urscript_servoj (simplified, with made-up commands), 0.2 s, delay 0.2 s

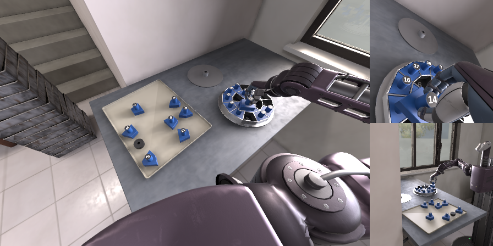R joints 74 107 -78 132 63 -58 52, 355 -397 134, 1 0 -100, 96 -29 1, 19, tips 13 23 105, 20 55 105, 6 55 105, -8 35 50, -18 34 46. Torso joints 623. Base. Head -20 57. Camera 115 -27 511, 51 -18 -84, -34 -94 0
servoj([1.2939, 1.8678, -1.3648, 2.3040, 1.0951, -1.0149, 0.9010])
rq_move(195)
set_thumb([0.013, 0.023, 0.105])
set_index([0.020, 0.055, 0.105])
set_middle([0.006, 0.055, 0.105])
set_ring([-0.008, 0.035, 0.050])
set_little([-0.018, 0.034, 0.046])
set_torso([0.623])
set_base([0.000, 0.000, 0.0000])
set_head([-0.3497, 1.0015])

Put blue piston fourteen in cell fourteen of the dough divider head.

servoj([1.2835, 1.9535, -1.5418, 2.2822, 0.9647, -0.8758, 0.9500])
rq_move(243)
set_thumb([0.013, 0.029, 0.103])
set_index([0.020, 0.052, 0.105])
set_middle([0.005, 0.051, 0.104])
set_little([-0.017, 0.034, 0.046])
set_torso([0.625])
set_base([0.000, 0.000, 0.0002])
